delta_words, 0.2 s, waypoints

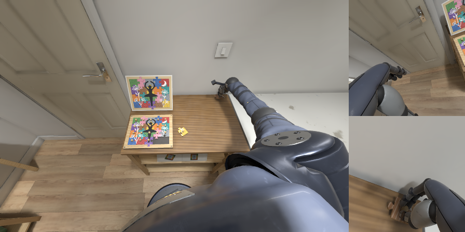R 350 651 671, 0 100 0, 25 0 97, 7, tips 15 36 124, 24 57 126, 6 60 125, -10 40 65, -21 39 58. L -451 312 42, 0 100 0, 44 0 -90, 96, tips 15 12 123, 21 -106 124, 4 -106 125, -13 -107 122, -28 -104 102. Base. Head -26 54. Camera 698, 0 81 59, 100 0 0

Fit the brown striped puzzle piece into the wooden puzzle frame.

R right 1 up 11 near 1 tipaway 0 close 2t500502500i500499499m500499500r500500500l500500500 L right 0 B500500500
